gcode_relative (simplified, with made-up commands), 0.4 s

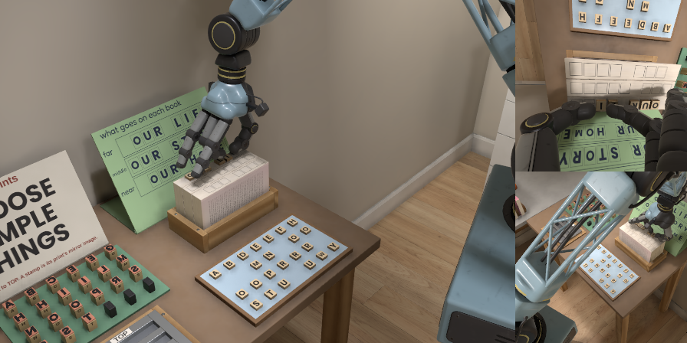R 720 -139 920, 4 13 -99, 28 95 14, 15, tips 0 -21 157, 30 114 166, 0 18 160, -30 106 171. Camera 131 787 1608, 40 -73 -56, -88 -47 -2

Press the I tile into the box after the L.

G91 G1 X-2.0 Y-8.9 Z-8.4 A0.0 B0.0 C0.0 S16.6
M100 (index) 0.0 7.6 -6.9
M100 (ring) 0.0 15.1 -10.8
